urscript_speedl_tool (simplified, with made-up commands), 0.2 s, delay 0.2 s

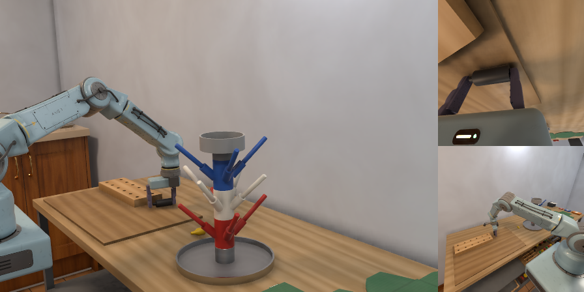R -175 494 1542, 0 100 0, 92 0 39, 72. Base. Camera 521, 0 20 98, 100 3 0

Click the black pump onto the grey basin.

speedl(in_tool([0.003, -0.008, -0.095, -0.07, 0.01, -0.40]), a=5)
rq_move(110)
set_base([0.000, 0.000, 0.00])
